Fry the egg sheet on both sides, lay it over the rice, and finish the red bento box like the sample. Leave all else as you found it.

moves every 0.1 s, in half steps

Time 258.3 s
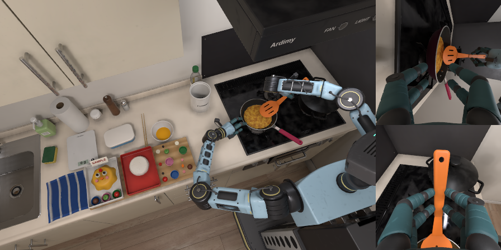C563 R622752425572562530541495409015t518487630i519518631m481515631r481486631e646695371 L554780389579534550529406519039t519527631i519472631m481472631r481527631e500742288

hold
hold
hold
hold
hold
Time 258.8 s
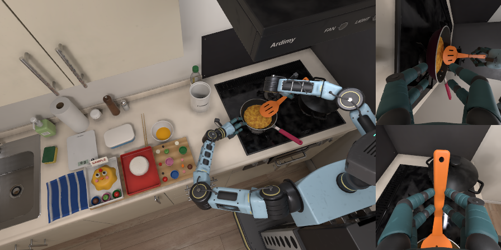C563 R622752425572562530541495409015t519487630i519518631m481515631r481486631e646695371 L554780389579534550529406519039t519527631i519472631m481472631r481527631e500742288

hold
hold
hold
hold
hold
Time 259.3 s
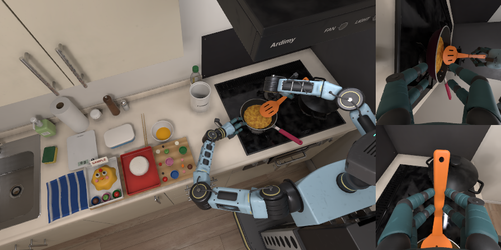C563 R622752425572562530541495409015t519487630i519518631m481515631r481486631e646695371 L554780389579534550529406519039t519527631i519472631m481472631r481527631e500742288

hold
hold
hold
hold
hold
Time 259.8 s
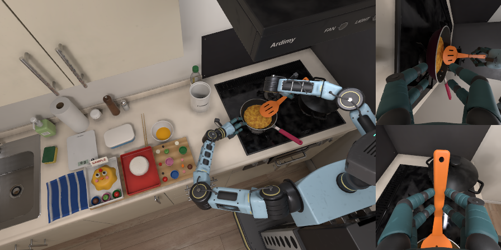C563 R622752425572562530541495409015t519487630i519518631m481515631r481486631e646695371 L554780389579534550529406519039t519527631i519472631m481472631r481527631e500742288

hold
hold
hold
hold
hold
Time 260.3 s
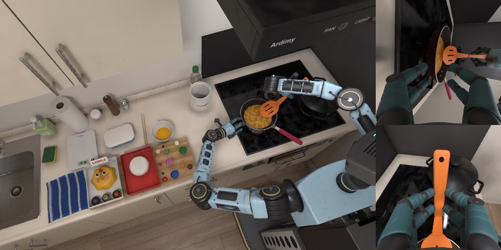C563 R622752425572562530541495409015t519487630i519518631m481515631r481486631e646695371 L554780389579534550529406519039t519527631i519472631m481472631r481527631e500742288

hold
hold
hold
hold
hold
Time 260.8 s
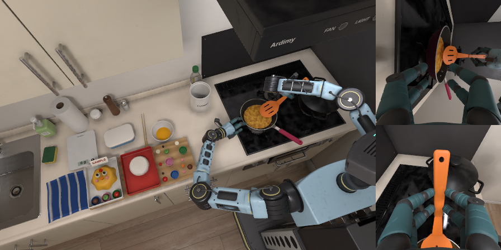C563 R622752425572562530541495409015t519487630i519518631m481515631r481486631e646695371 L554780389579534550529406519039t519527631i519472631m481472631r481527631e500742288

hold
hold
hold
hold
hold
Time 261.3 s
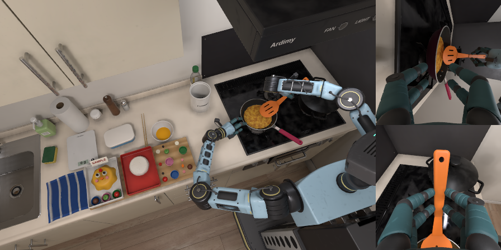C563 R622752425572562530541495409015t519487630i519518631m481515631r481486631e646695371 L554780389579534550529406519039t519527631i519472631m481472631r481527631e500742288

hold
hold
hold
hold
hold
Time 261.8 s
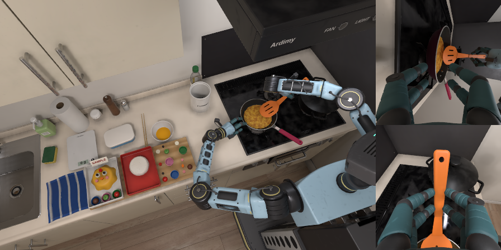C563 R622752425572562530541495409015t519487630i519518631m481515631r481486631e646695371 L554780389579534550529406519039t519527631i519472631m481472631r481527631e500742288

hold
hold
hold
hold
hold
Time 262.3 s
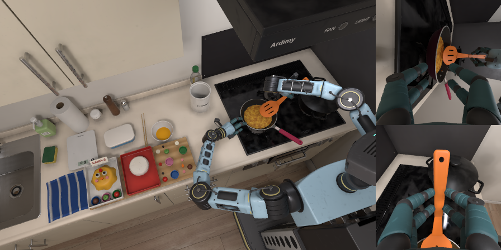C563 R622752425572562530541495409015t519487630i519518631m481515631r481486631e646695371 L554780389579534550529406519039t519527631i519472631m481472631r481527631e500742288

hold
hold
hold
hold
hold
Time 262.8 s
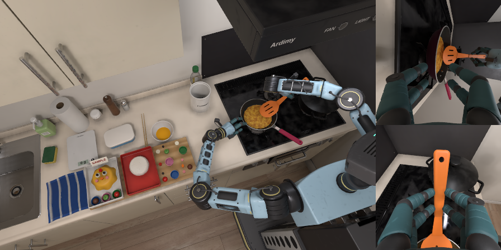C563 R622752425572562530541495409015t519487630i519518631m481515631r481486631e646695371 L554780389579534550529406519039t519527631i519472631m481472631r481527631e500742288

hold
hold
hold
hold
hold
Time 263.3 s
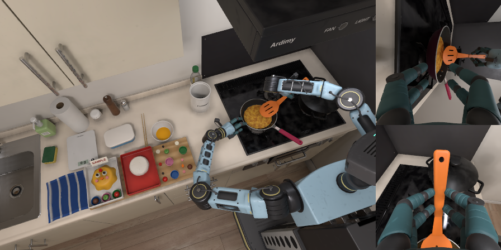C563 R622752425572562530541495409015t519487630i519518631m481515631r481486631e646695371 L554780389579534550529406519039t519527631i519472631m481472631r481527631e500742288

hold
hold
hold
hold
hold
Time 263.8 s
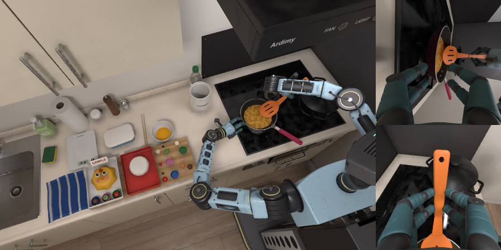C563 R622752425572562530541495409015t519487630i519518631m481515631r481486631e646695371 L554780389579534550529406519039t519527631i519472631m481472631r481527631e500742288

hold
hold
hold
hold
hold
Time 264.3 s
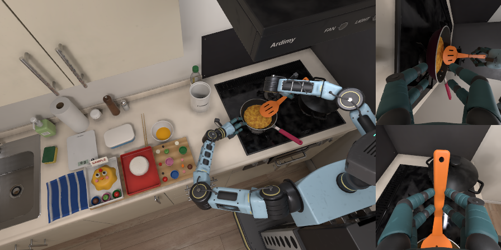C563 R622752425572562530541495409015t519487630i519518631m481515631r481486631e646695371 L554780389579534550529406519039t519527631i519472631m481472631r481527631e500742288

hold
hold
hold
hold
hold
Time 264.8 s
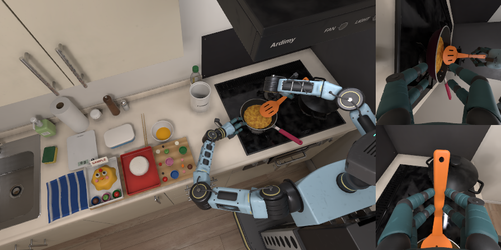C563 R622752425572562530541495409015t519487630i519518631m481515631r481486631e646695371 L554780389579534550529406519039t519527631i519472631m481472631r481527631e500742288

hold
hold
hold
hold
hold
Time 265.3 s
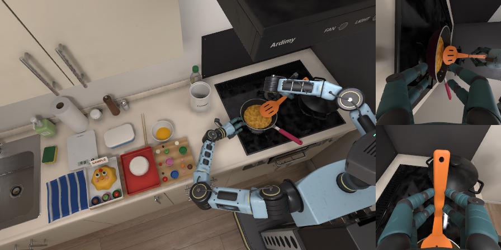C563 R622752425572562530541495409015t519487630i519518631m481515631r481486631e646695371 L554780389579534550529406519039t519527631i519472631m481472631r481527631e500742288

hold
hold
hold
hold
hold
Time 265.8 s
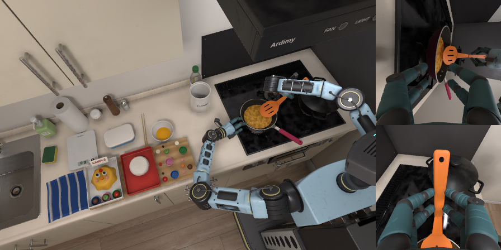C563 R622752425572562530541495409015t519487630i519518631m481515631r481486631e646695371 L554780389579534550529406519039t519527631i519472631m481472631r481527631e500742288

hold
hold
hold
hold
hold
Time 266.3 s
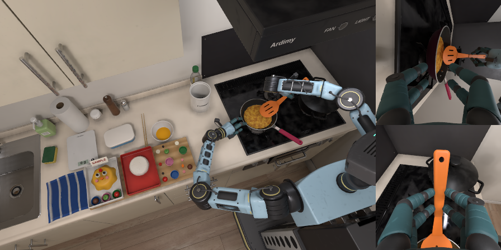C563 R622752425572562530541495409015t519487630i519518631m481515631r481486631e646695371 L554780389579534550529406519039t519527631i519472631m481472631r481527631e500742288

hold
hold
hold
hold
hold
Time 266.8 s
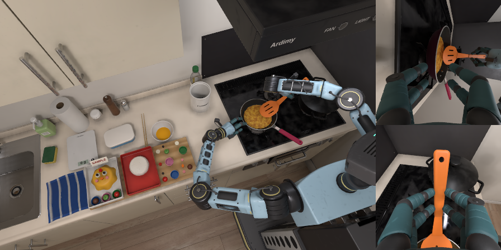C563 R622752425572562530541495409015t519487630i519518631m481515631r481486631e646695371 L554780389579534550529406519039t519527631i519472631m481472631r481527631e500742288

hold
hold
hold
hold
hold
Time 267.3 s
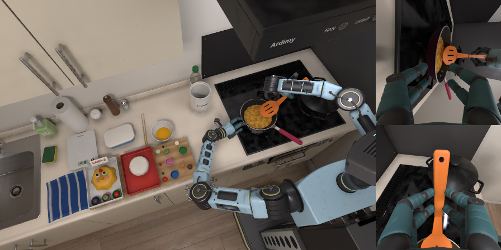C563 R622752425572562530541495409015t519487630i519518631m481515631r481486631e646695371 L554780389579534550529406519039t519527631i519472631m481472631r481527631e500742288

hold
hold
hold
hold
hold
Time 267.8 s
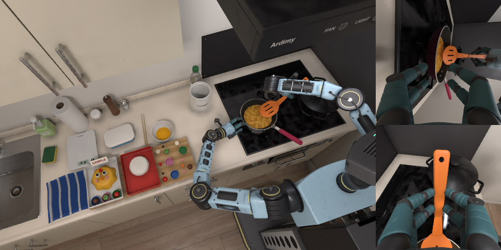C563 R622752425572562530541495409015t519487630i519518631m481515631r481486631e646695371 L554780389579534550529406519039t519527631i519472631m481472631r481527631e500742288

hold
hold
hold
hold
R503508498 L508498502
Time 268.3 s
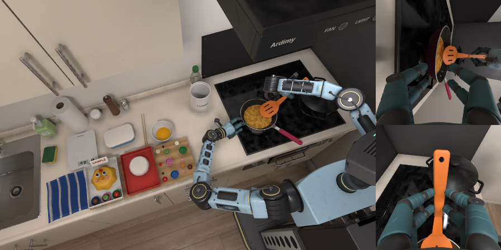C563 R622752425572562530541495409015t519487630i519518631m481515631r481486631e646695371 L554780389579534550529406519039t519527631i519472631m481472631r481527631e500742288

R503518498 L516498507
R504530500 L526500512
R503538498 L532500518
R495536491499500503500 L531498516
R486528485498500504500 L526498512
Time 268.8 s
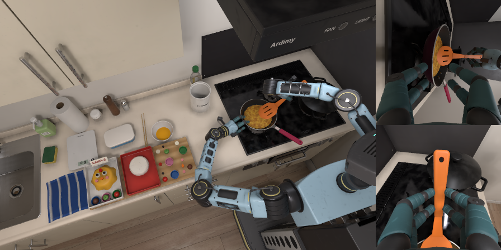C563 R622758424572563530541495409015t519487630i519518631m481515631r481486630e646698372 L559780392579534550529406519039t519527631i519472631m481472631r481527631e501744291

R478520479499500506500e480512494 L516498507
R472514477499500506500e478510490 Le501498509
R469512477499500506500e475510490
R468510475498500504500 L502498499
R471510476498500504500
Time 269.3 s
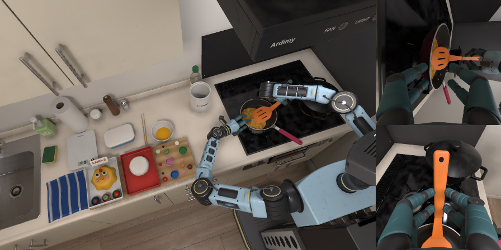C563 R615761420568567528541496409015t519487630i519518631m481515631r481486630e642700370 L560780393579534550529406519039t519527631i519472631m481472631r481527631e501743292

R473510475498500504500
R476510477
R481508481498500501500
R488504488
R496502493
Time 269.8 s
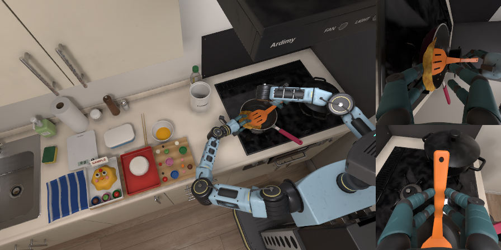C563 R610763416566570527541495409015t519487630i519518631m481515631r481486630e640701369 L560780393579534550529406519039t519527631i519472631m481472631r481527631e501743292

hold
hold
hold
hold
hold
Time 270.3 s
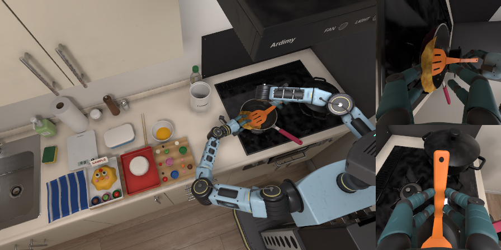C563 R609763416566571526541495409015t519487630i519518631m481515631r481486630e639701369 L560780393579534550529406519039t519527631i519472631m481472631r481527631e501743292

hold
L501502497t500496500i500503500m500503500r500496500
L497504495t500495500i500505500m500505500r500494500
L494506494t500495500
L492504495t500495500i500504500m500505500r500494500
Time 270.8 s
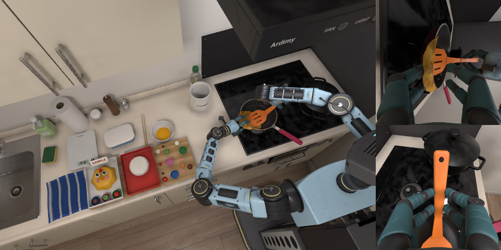C563 R609763416566571526541495409015t519487630i519518631m481515631r481486630e639701369 L560781392579534550529406519031t519523631i519476631m481476631r481522631e501744292

L492504495t500495500i500504500m500505500r500494500
L494504494t500495500i500504500m500505500r500494500
L493506493t500495500i500504500m500505500r500494500
L494506494t500495500i500504500m500505500r500494500
Rt500528484r500540472 L497506495t500495500i500504500m500505500r500494500
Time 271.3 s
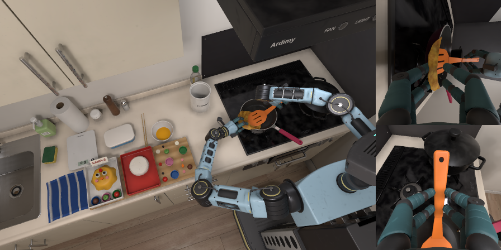C563 R609763416566571526541495409015t519487630i519518631m481515631r481486630e639701369 L558782392579534550529406519017t519515631i519482631m481483631r481514631e501744291

L498504497t500495500i500504500m500505500r500494500
L501504497t500495500i500504500m500505500r500494500
L501504497t500495500i500504500m500505500r500494500
Lt500495500i500504500m500505500r500494500
R504498500 Lt500495500i500504500m500505500r500494500
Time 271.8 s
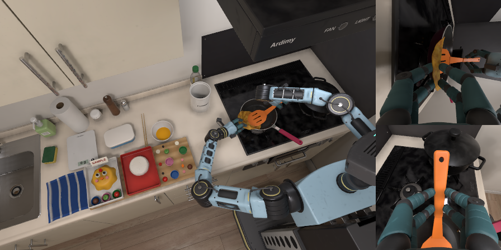C563 R609763416566571526542495409015t519487630i519518631m481515631r481486630e639701369 L557783391579534550529406519004t519507631i519487631m481490631r481506632e501744290

R506488499502500496500 L502500499t500495500i500504500m500505500r500494499
R508474502504500495500 L502498499t500495500i500504500m500507499
R514456503503500493500 L503486498499500503500t500495499i500499500m500508499
R522442510503500493500 L504470500497500507500t500496498i500505498m500507497r500491496
R548428525500500500500e536454506 L507448500492500517500t500492496i500512495m500514494r500484493
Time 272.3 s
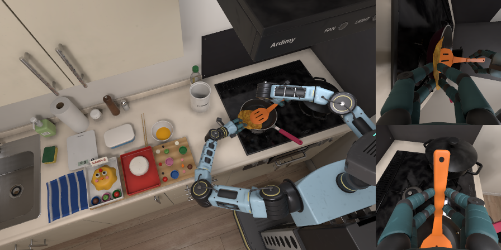C563 R611757417567569527542495409015t519487630i519518631m481515631r481486631e641698369 L557782391579535550530406519000t518503632i519487632m481491633r481506633e500743290

R576422540497500507500e567442513 L513428502482500528500t500489494i500519492m500519490r500478489
R602422552494506518500e594440520 L519406505470502547500t500488493i500519491m500521489r500477488
R615430554493518528500e607452521 L522392510459502563500r500478488
R613450543493536542500e613470520 L523386514453500576500t500488494
R605472525492556552500e613486515 L522384517450498582500i500518492
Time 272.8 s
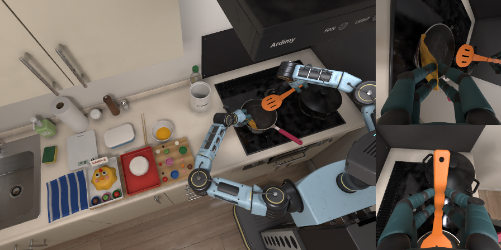C563 R628743426561577522537497407015t519487630i519518631m481515631r481486631e661687373 L560766392565565539555424534000t518503631i519489631m481491633r481505633e498726301

R586492499497570556500 L528386516451498581500
R568502477502580553500 L542390514455500577500
R550508455507584545500 L568412508466502559500
R538510439512588539500e607494484 L592436505477506540500
R528512427514590534500e604492474 L606460501488510522500
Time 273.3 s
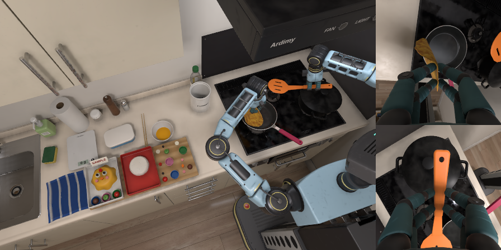C563 R644743422528596497476503403015t519487630i519518631m481515631r481486631e686685373 L570743395519598512583478551000t518503631i519489631m481491633r481505633e516706327

R522512421516592530500e601494466 L608472500493510511500
R517514417515592528500e601500462 L593482499495510508500
R515514418514592527500 L575486501
R512512427512580523500e584522465 L547492500499504503500
R508510441509564518500e566532474
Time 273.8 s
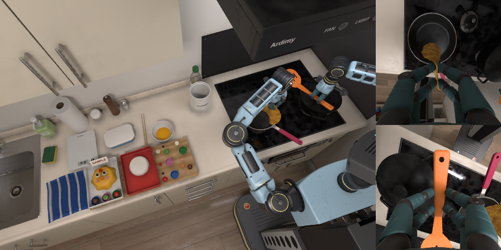C563 R648746406504600498420502440015t519487630i519518631m481515631r481486631e709686364 L589739396512599507588486546000t519503631i519489631m481491633r481505633e531701337

R503506463506538510500e537522484 L503498498500502500500
R499502479502518503500 L496498498
R498500492
hold
hold
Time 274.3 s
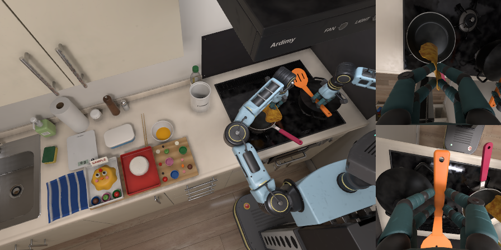C563 R648747402500600500411500454015t519487630i519518631m481515631r481486631e714688362 L589739396512599506588486546000t519503631i519489631m481491633r481505633e532701337

hold
hold
R498498497
R495498496 L497498495
hold
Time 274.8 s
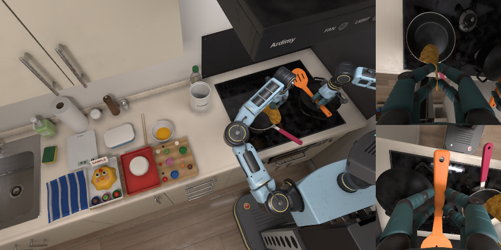C563 R648747401500600500411500454015t519487630i519518631m481515631r481486631e714688362 L590739396512599506588486546000t519503631i519489631m481491633r481505633e532701337

hold
hold
hold
hold
hold
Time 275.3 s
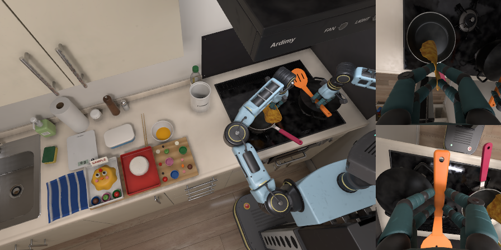C563 R648747401500600500411500454015t519487630i519518631m481515631r481486631e714688362 L589739396512599506588486546000t519503631i519489632m481491633r481505633e532701337

hold
hold
B500503500
B500509500
B500516500
